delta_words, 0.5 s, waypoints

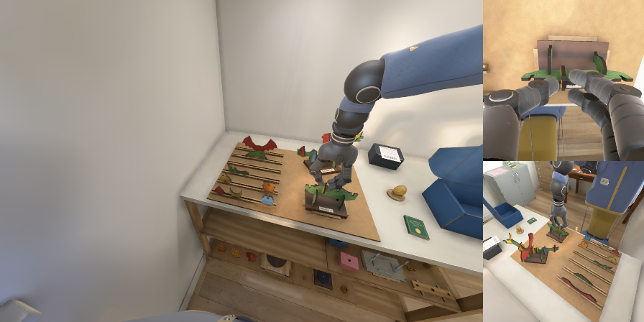R 317 450 414, 6 100 -3, 95 -7 -32, 12, tips 0 -18 176, 15 17 178, -15 17 177. Base. Camera 580, 0 64 77, 100 0 0

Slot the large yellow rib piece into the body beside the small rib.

R left 5 up 33 away 1 cw 2 open 2t500499500i500501500m500500500 B500500500
